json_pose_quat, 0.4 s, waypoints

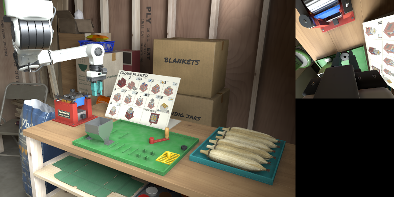R 794 148 182, 0 -1 -100, 99 -16 0, 26. Base. Camera -237 -798 544, 82 50 -27, 52 -85 2
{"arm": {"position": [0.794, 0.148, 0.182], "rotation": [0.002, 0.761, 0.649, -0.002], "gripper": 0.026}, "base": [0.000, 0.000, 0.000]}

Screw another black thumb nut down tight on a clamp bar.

{"arm": {"position": [0.831, 0.241, 0.195], "rotation": [0.002, 0.721, 0.693, -0.001], "gripper": 0.001}}
